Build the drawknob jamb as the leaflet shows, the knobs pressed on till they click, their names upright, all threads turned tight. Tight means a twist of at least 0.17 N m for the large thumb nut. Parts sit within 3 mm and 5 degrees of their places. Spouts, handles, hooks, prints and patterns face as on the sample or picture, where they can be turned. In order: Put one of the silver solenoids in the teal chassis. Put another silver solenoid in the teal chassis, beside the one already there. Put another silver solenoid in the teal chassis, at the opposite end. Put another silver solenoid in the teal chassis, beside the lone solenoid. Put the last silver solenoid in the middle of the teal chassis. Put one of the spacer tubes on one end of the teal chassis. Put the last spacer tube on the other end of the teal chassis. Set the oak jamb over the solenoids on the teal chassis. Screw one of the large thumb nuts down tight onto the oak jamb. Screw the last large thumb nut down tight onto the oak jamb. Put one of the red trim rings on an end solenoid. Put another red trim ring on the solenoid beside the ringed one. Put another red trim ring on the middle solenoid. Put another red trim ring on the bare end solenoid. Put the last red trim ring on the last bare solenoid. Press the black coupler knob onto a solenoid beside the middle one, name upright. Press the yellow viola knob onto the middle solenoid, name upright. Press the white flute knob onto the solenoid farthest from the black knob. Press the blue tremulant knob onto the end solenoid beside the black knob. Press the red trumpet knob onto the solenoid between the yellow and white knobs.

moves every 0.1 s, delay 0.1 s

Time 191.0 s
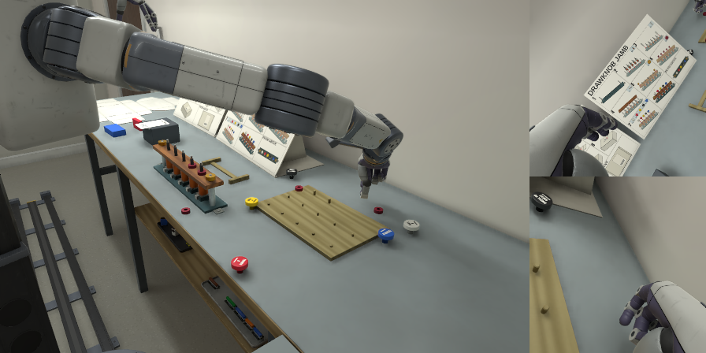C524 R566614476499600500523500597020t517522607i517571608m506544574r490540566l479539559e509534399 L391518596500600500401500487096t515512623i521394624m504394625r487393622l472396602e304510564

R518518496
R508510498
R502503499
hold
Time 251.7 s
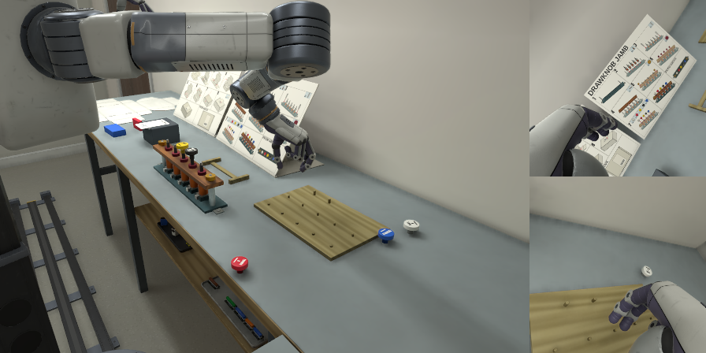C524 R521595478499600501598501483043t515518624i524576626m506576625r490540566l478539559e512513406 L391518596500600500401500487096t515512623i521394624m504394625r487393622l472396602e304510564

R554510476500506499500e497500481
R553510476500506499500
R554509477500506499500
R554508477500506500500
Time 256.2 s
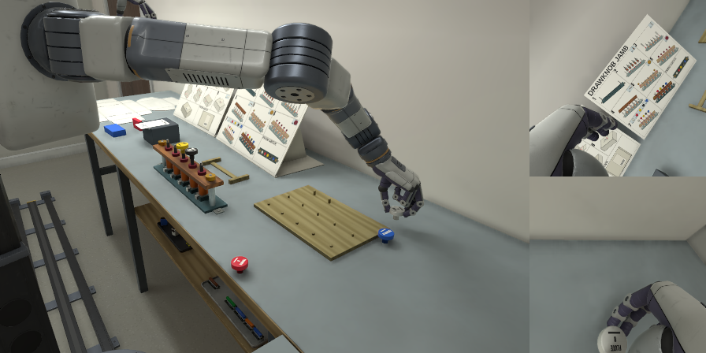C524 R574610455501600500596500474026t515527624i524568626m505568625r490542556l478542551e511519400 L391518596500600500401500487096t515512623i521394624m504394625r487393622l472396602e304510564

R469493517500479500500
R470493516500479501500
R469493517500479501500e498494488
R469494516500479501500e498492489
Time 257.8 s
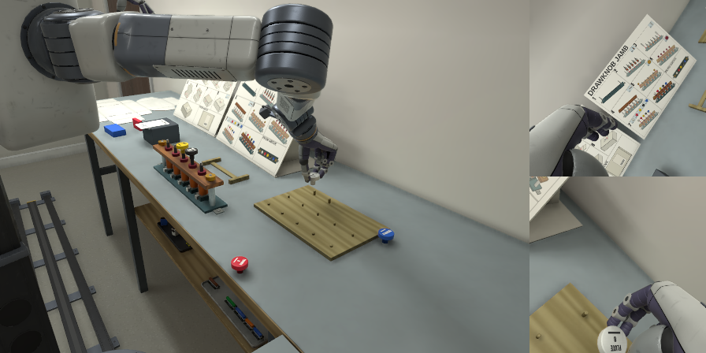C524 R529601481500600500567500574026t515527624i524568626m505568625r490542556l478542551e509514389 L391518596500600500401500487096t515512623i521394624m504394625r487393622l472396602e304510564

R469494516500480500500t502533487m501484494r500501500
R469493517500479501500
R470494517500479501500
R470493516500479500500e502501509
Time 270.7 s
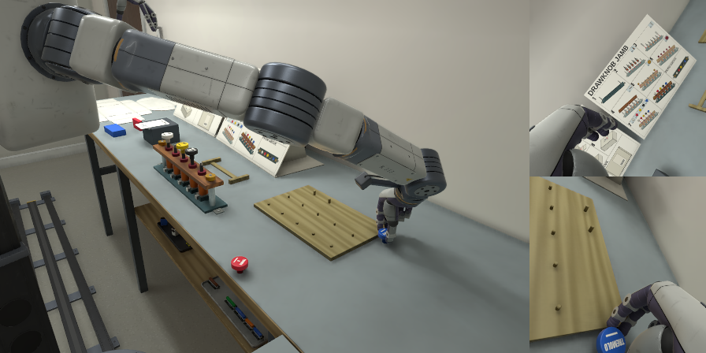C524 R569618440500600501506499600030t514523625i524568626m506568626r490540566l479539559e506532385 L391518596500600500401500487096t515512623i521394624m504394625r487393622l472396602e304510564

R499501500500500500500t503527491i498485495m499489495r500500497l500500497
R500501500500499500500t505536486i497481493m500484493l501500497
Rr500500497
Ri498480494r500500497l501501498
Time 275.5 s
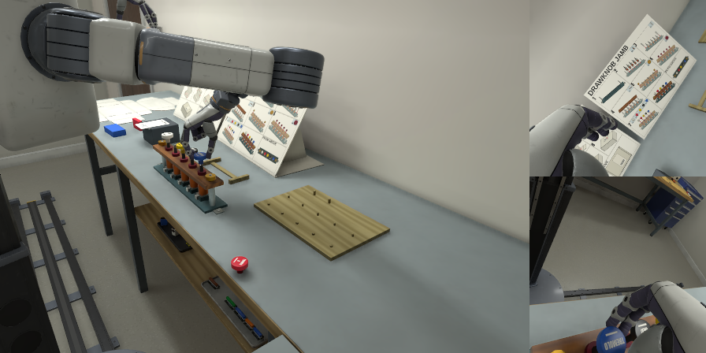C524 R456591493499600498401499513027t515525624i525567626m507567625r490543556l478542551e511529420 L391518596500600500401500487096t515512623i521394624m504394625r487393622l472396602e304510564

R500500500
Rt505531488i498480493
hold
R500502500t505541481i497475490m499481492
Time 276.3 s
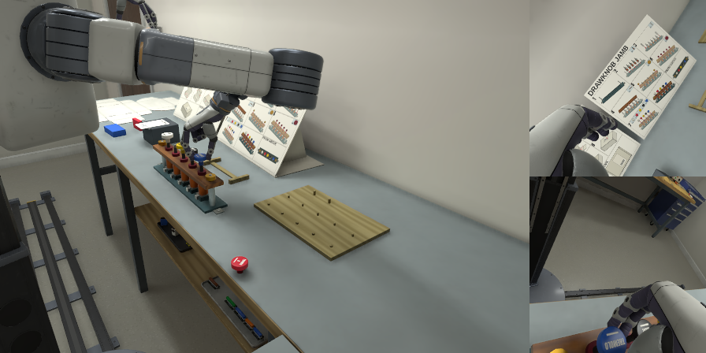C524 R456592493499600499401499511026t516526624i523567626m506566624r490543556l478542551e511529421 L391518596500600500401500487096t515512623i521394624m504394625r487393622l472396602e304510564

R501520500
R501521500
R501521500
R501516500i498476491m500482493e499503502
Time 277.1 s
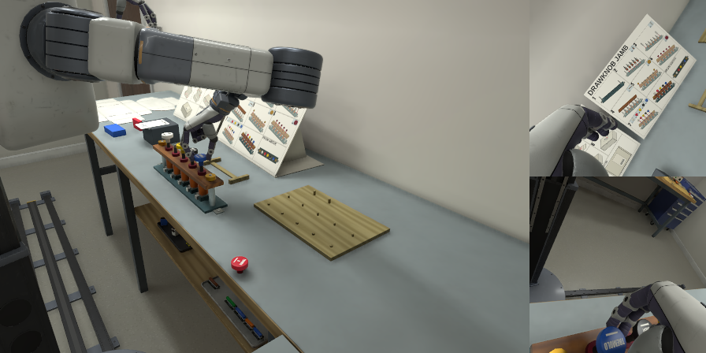C524 R456592493499600498401499511026t516525624i524566625m507566624r490543556l478542551e511529421 L391518597500600500401500487096t515512623i521394624m504394625r487393622l472396602e304510564

Rm498481491
hold
hold
R500498500
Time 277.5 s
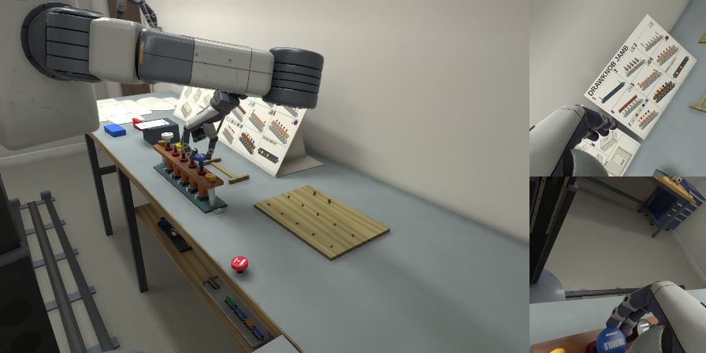C524 R456592492499600498401499511026t516525624i524567626m506566624r490543556l478542551e511529421 L391518596500600500401500487096t515512623i521394624m504394625r487393622l472396602e304510564

Rt503534487i497481493m500485493
R500500500500499500500t501512497i499493498m500495498
R500501500t500499500i500501500m500501500
Rt500497500i500503500m500503500
R500501500500499499500t500496500i500505500m500505500
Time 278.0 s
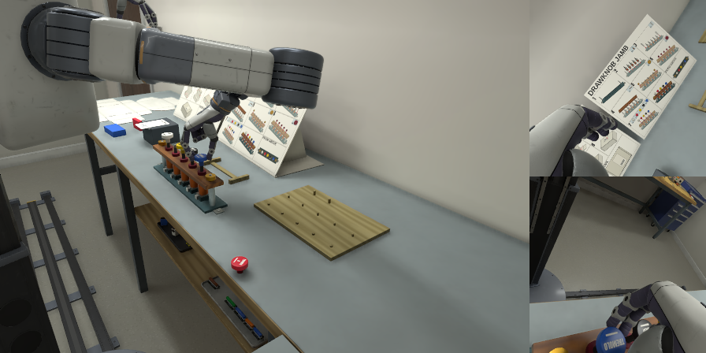C524 R456592493498600498401499510030t516523624i524568626m506568625r490543556l478542551e511529421 L391518596500600500401500487096t515512623i521394624m504394625r487393622l472396602e304510564

Rt500491500i500509500m500511500r500499502l500498504
Rt499494500r500498506l500499503
Rt499497500i499504499m500504500r500499504l501498506
R500494499r500499503l501499504
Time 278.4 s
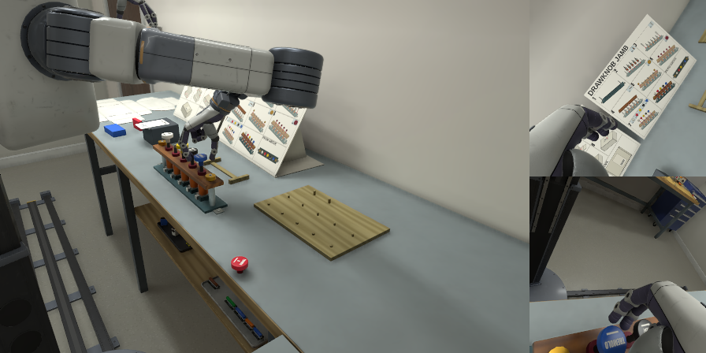C524 R456592493499600498400500509046t515516624i524577626m506578625r490541560l478540554e511529421 L391518596500600500401500487096t515512623i521394624m504394625r487393622l472396602e304510564

R500485498i500499500r500500502l500500503
R504479489500502500500t500501500l500500502
R510483473500504500500r500500502
R516490458500507500500r500500502e502489446
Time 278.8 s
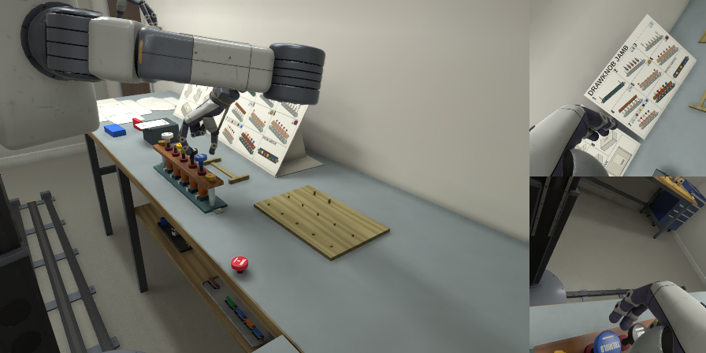C524 R457587490499600498401500511045t515517624i524576625m506577625r490541562l478540558e511527419 L391518597500600500401500487096t515512623i521394624m504394625r487393622l472396602e304510564

R520499450500510500500r500500502l501500501e498489435
R521506447500513500500r500500502l501500501
R521511447500514500500
R520513448500513500500
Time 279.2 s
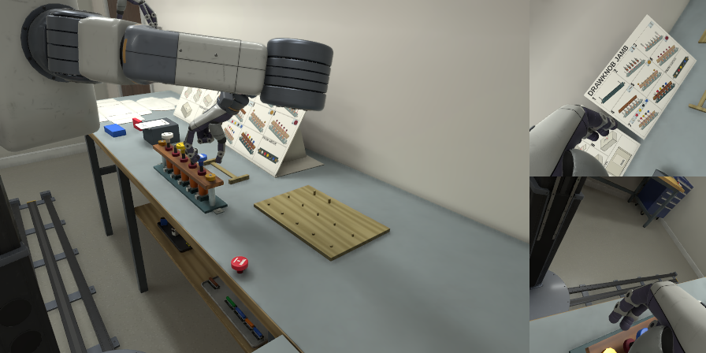C524 R464586471499600499403500525044t515517624i524576626m506577625r490541565l479539559e510523396 L391518596500600500401500487096t515512623i521394624m504394625r487393622l472396602e304510564

R520514448500513500500r500499501
R520514447500513500500
R520514447500513500500
R520515448500513500500
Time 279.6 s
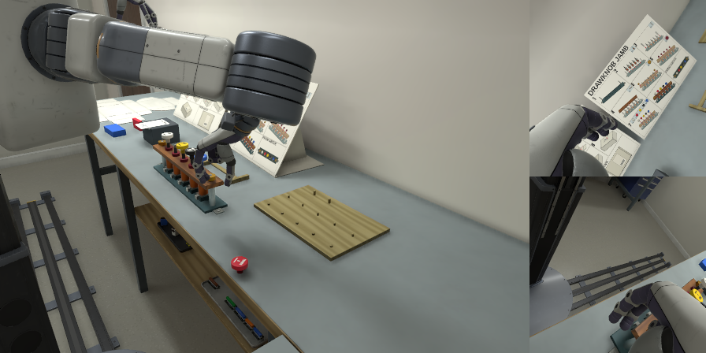C524 R472592448499600500410499543044t515517624i524576626m506577625r490540566l479539559e497519364 L391518596500600500401500487096t515512623i521394624m504394625r487393622l472396602e304510564

R521516448500513499500
R521517450500513499500
R520518449500513500500
R519522452500513500500
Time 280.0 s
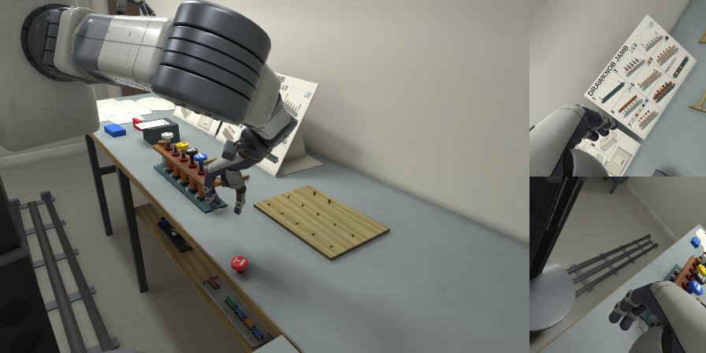C524 R480599428500600500419499559044t515517624i524576626m506577625r490540566l479539559e483511349 L391518596500600500401500487096t515512623i521394624m504394625r487393622l472396602e304510564

R517525456500512499500e478491483
R514528466499510499500e488499491
R509529478
R504524490
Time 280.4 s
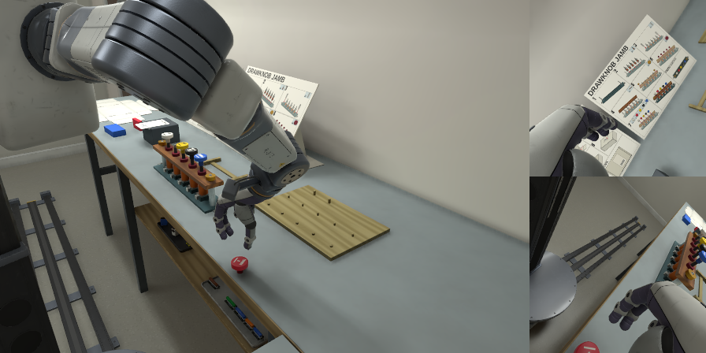C524 R485608415500600500427500569044t515517624i524576626m506577625r490540566l479539559e477509344 L391518596500600500401500487096t515512623i521394624m504394625r487393622l472396602e304510564

R501513497500500500500
hold
hold
hold
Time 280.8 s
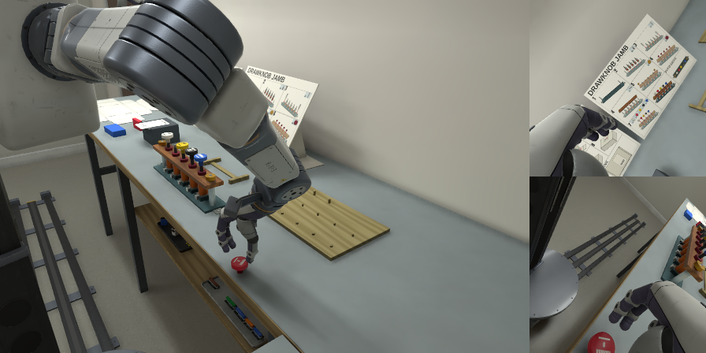C524 R486612413500600500428500569044t515517624i524576626m506577625r490540566l479539559e479510346 L391518597500600500401500487096t515512623i521394624m504394625r487393622l472396602e304510564

R500500500
R500501500
R500508501
R500514501500501500500
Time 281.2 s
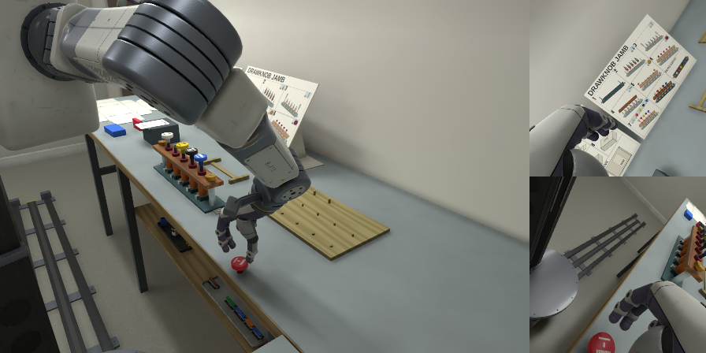C524 R486613413500600500428500569044t515517624i524576626m506577625r490540566l479539559e479510346 L391518596500600500401500487096t515512623i521394624m504394625r487393622l472396602e304510564

R501517500
R501515499
R500509500
hold
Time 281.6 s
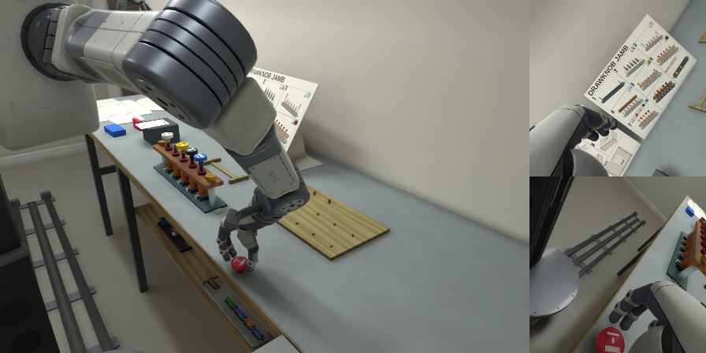C524 R486619413500600500428500570044t515517624i524576626m506577625r490540566l479539559e482512348 L391518596500600500401500487096t515512623i521394624m504394625r487393622l472396602e304510564

hold
hold
R500500499500499500500t500511501i500488500m500489501
R500500500
R500500500t500511500i499494500m500489500
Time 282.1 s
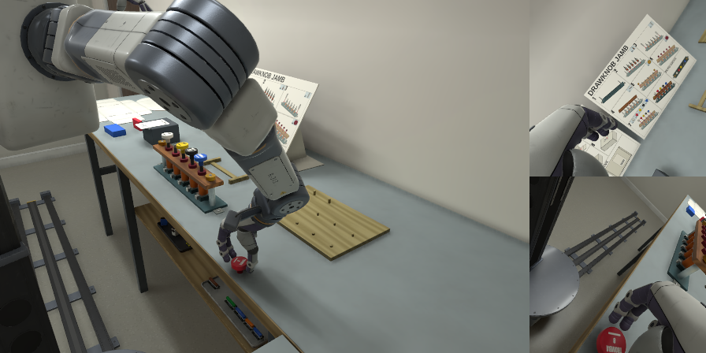C524 R486619414500600500428500569041t515519624i524574626m506575625r490540566l479539559e482512348 L391518596500600500401500487096t515512623i521394624m504394625r487393622l472396602e304510564

Rt500501499i499497499m500499499
Rt501515496i499492498m500494497r500500499l500500499
R499500500t502527491i498485496m500488495r500500497l500500497
Rt504537486i497481494m499483493
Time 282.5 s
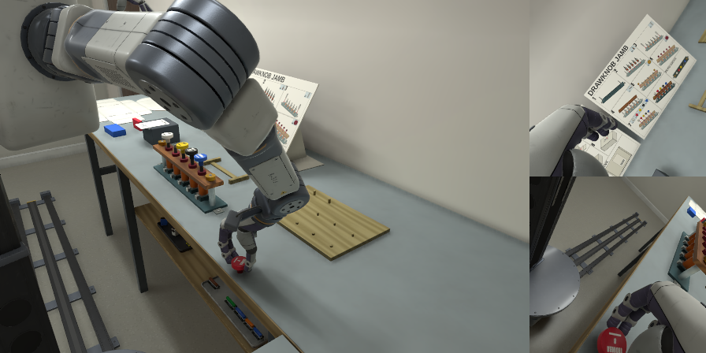C524 R486619414500600500428500569029t515523625i524568626m506568625r490540566l479539559e483512348 L391518596500600500401500487096t515512623i521394624m504394625r487393622l472396602e304510564

Rr500500497
Ri497481494r500500497l501501498
Rl501501498
Rm501483493r500500497l501501498
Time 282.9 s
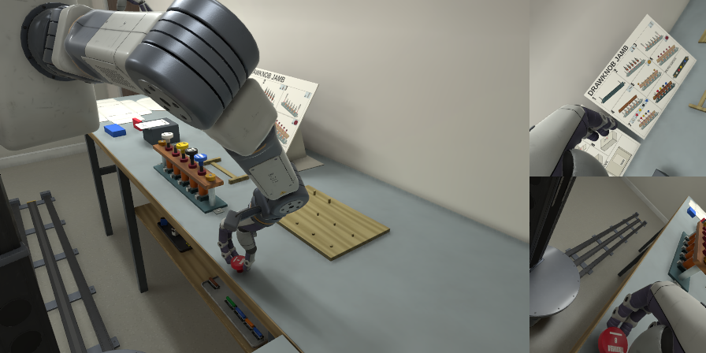C524 R485619414500600500428500569027t515526624i523567626m505567625r490540562l479540556e482512348 L391518596500600500401500487096t515512623i521394624m504394625r487393622l472396602e304510564

R500496500r500501497l500500498
R500489500
R498481504500499500500t504534487r500501497l500500498
R494474512
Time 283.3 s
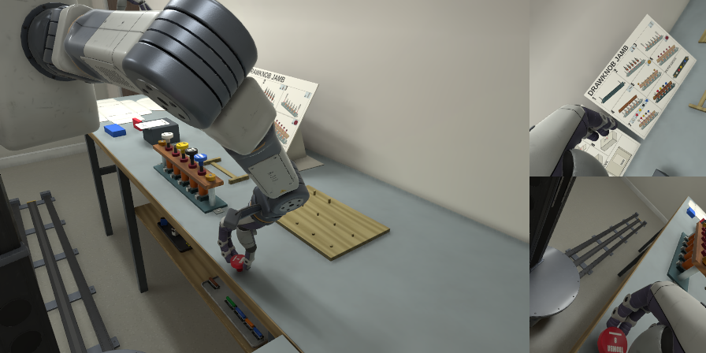C524 R485617414500600500428500569027t515525624i524567626m506567625r490540559l479540553e482511348 L391518596500600500401500487096t515512623i521394624m504394625r487393622l472396602e304510564

R488471524500496500500t504533488i498482494m499484494r500501498l500501498
R482470536500492500500
R478473545500489500500t504531488i498483494m499485494r500501499l500501499
R476475549500487501500t504531489r499502499
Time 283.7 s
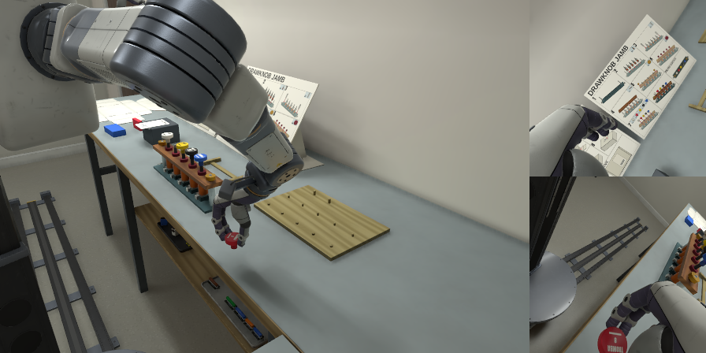C524 R480605424500600500423500564027t515525624i525567626m506567625r490541556l478541551e483511349 L391518596500600500401500487096t515512623i521394624m504394625r487393622l472396602e304510564

R476478550500487501500t504530489i497484495
R475480551500486500500
R475481550500486500500
R474481550500486500500
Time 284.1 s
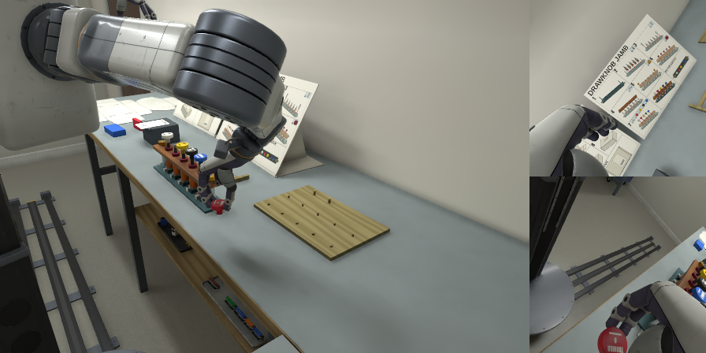C524 R472598441500600500414500551027t515525624i525566626m506567625r490543556l478542551e492516358 L391518596500600500401500487096t515512623i521394624m504394625r487393622l472396602e304510564

R475481551500487500500e533514558
R474482551501487500500e530510565
R475482551501487500500
R474482551501486501500
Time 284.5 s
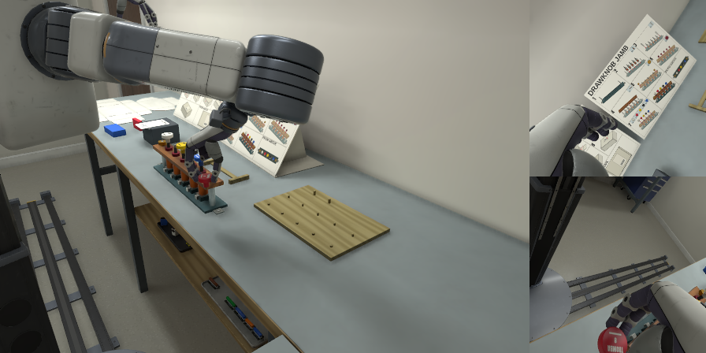C524 R462590463500600500405500532027t515525624i525567626m505567625r490543556l478542551e508522386 L391518596500600500401500487096t515512623i521394624m504394625r487393622l472396602e304510564

R474481551500486501500
R475481551500486500500
R475481551500487500500e503497575
R475481550501487500500
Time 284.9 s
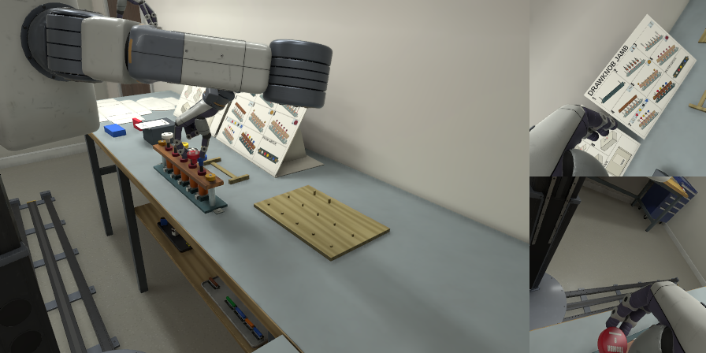C524 R453583480500600500401500516027t515525624i525567626m505567625r490543556l478542551e512524407 L391518596500600500401500487096t515512623i521394624m504394625r487393622l472396602e304510564

R474481550501487500500
R474482550501487500500
R474484551500487500500e481495567
R474487552500486500500e475496566
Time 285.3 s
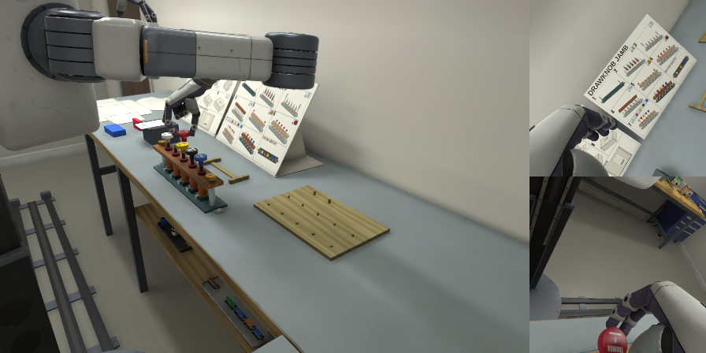C524 R444576500500600500400500499027t515525624i525567626m505567625r490543556l478542551e510523434 L391518596500600500401500487096t515512623i521394624m504394625r487393622l472396602e304510564

R474495552500486500500e470498563
R475507550501487500500e466505558
R479520542501489500500e468511546
R487532527501493500500e476517529
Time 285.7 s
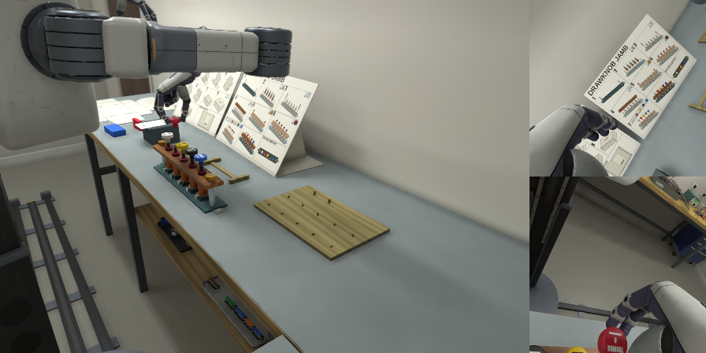C524 R433575522500600500402500478027t515525624i525567626m505567625r490543556l478542551e496524464 L391518596500600500401500487096t515512623i521394624m504394625r487393622l472396602e304510564

R494536513501496500500
R498532504
R500520500
R500510499500500500500
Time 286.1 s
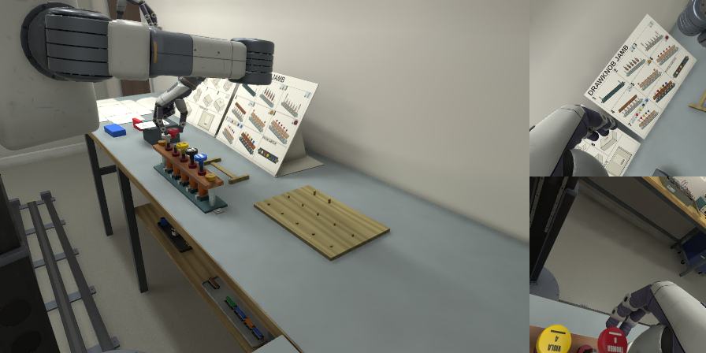C524 R430586527500600500404500473027t515525624i525567626m505567625r490543556l478542551e492529467 L391518596500600500401500487096t515512623i521394624m504394625r487393622l472396602e304510564

R500502500
hold
hold
hold
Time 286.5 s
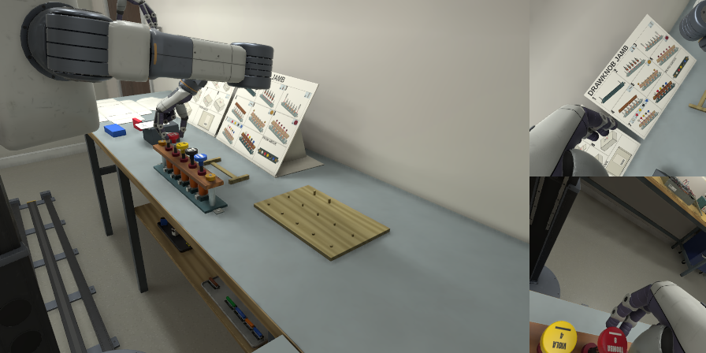C524 R430588527500600500404500473027t515525624i525567626m505567625r490543556l478542551e491531467 L391518596500600500401500487096t515512623i521394624m504394625r487393622l472396602e304510564

hold
R501501500500501500500
R501502500499502500500
R501504500
R501505500499501500500
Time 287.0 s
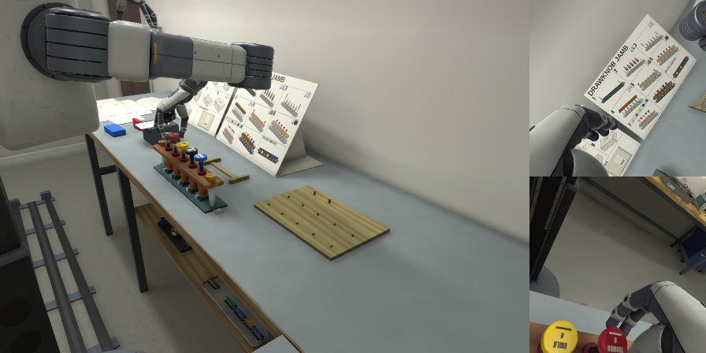C524 R431589527500600500403500475027t515525624i525567626m505567625r490543556l478542551e492531467 L391518596500600500401500487096t515512623i521394624m504394625r487393622l472396602e304510564

R500506500
R500506500
R500505500
hold
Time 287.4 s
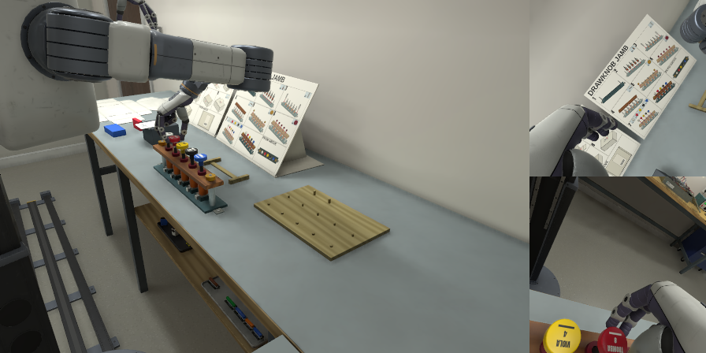C524 R431591527500600499403499475027t515525624i525567626m505567625r490543556l478542551e491532467 L391518596500600500401500487096t515512623i521394624m504394625r487393622l472396602e304510564

hold
hold
R500503500t505535486i496480493m500483493
R500507500t506542480i496476491m500479491
R500512500t506544479i496476490
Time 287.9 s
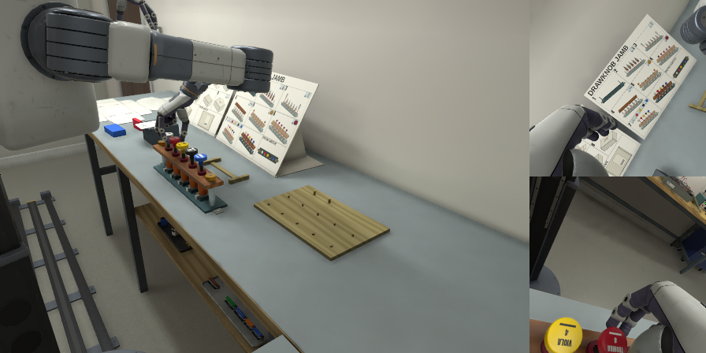C524 R431592527500600499403499475026t515525624i524567626m506567625r490543556l478542551e491532467 L391518596500600500401500487096t515512623i521394624m504394625r487393622l472396602e304510564

R500515499
R500519499i496476491m499478490
R501521500e498507500
R501521500
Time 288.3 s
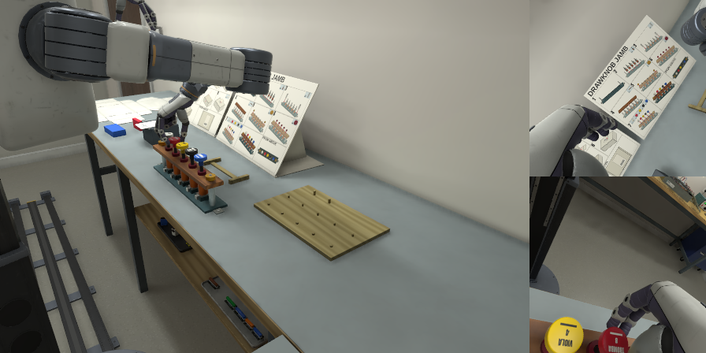C524 R430593527499600500403500475026t515525624i524566625m506566624r490543556l478542551e491533467 L391517596500600500401500487096t515512623i521394624m504394625r487393622l472396602e304510564

hold
R501512500
R501504500
R501500500
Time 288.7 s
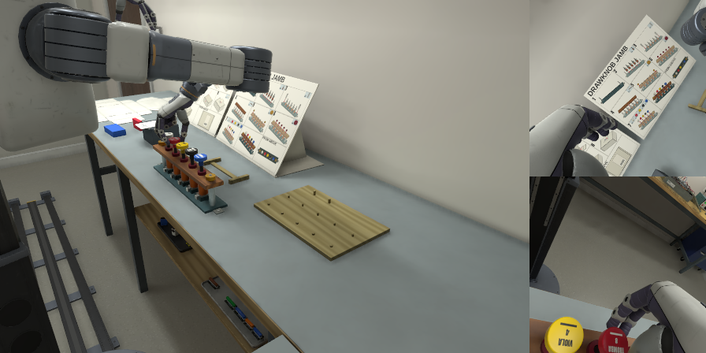C524 R430592527500600500403500475026t515525624i524566625m506566624r490543556l478542551e491533467 L391518596500600500401500487096t515512623i521394624m504394625r487393622l472396602e304510564

R501497500
R501497500
R500497499
hold
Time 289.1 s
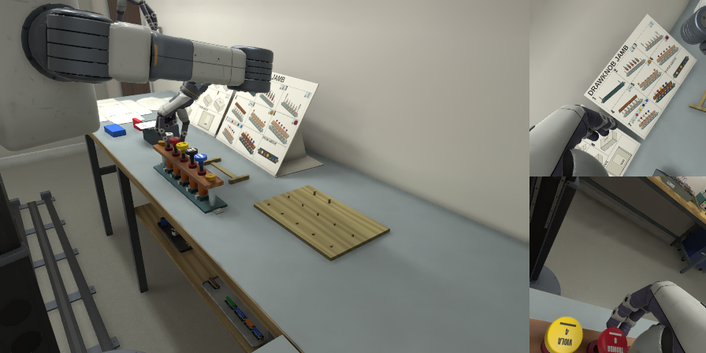C524 R431592527500600499403500475026t515525624i524566625m506567625r490543556l478542551e491532467 L391518597500600500401500487096t515512623i521394624m504394625r487393622l472396602e304510564

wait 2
R500500500t502524493i498488497m499489496
R500501500500499500500t499500500i500499500m500499500
Rt500498500i500502500m500502500
Rt500496500i500504500m501504500
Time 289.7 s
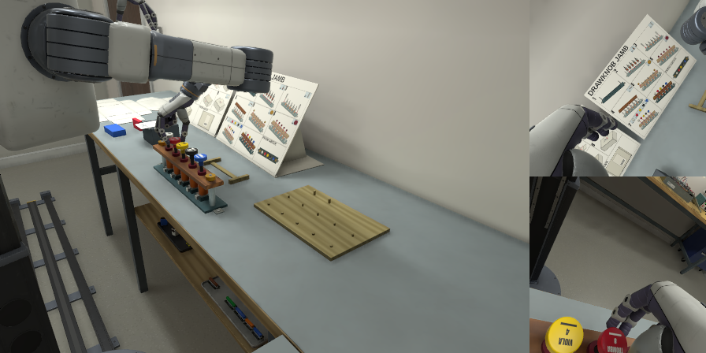C524 R431592527500600499403499474029t515523625i524567626m506567626r490543556l478542551e491533467 L391518596500600500401500487096t515512623i521394624m504394625r487393622l472396602e304510564

R500501500t501491499i500510499m500510499r500499502l500499501
Ri500510499m500511499r501497503l501497503
Rt500496500i500506500m500505500r500499505l501498505
Rt500501500i500501500r500499504
